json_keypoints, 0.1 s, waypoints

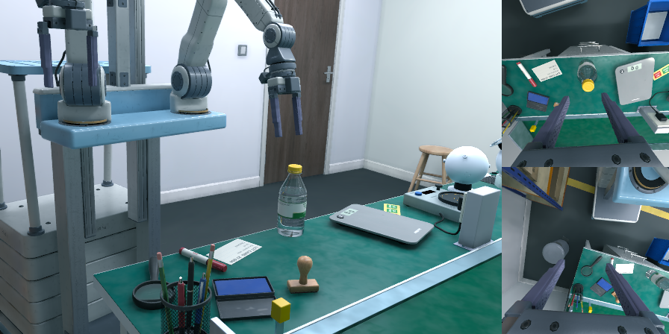R 527 -345 401, 0 0 -100, 0 100 0, 80. L 709 144 275, 24 -4 -97, 15 99 -1, 62. Camera 1401 -794 486, -63 73 -26, 75 66 5
{"right": {"points": [526.9, -344.5, 520.8, 526.9, -394.5, 400.8, 526.9, -294.5, 400.8]}, "left": {"points": [679.9, 149.6, 391.5, 715.3, 184.8, 274.9, 702.9, 103.8, 275.5]}}

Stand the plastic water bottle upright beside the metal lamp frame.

{"right": {"points": [526.8, -344.5, 521.0, 526.8, -394.5, 401.0, 526.8, -294.5, 401.0]}, "left": {"points": [694.4, 157.1, 359.6, 741.6, 188.6, 246.2, 725.0, 108.3, 246.6]}}
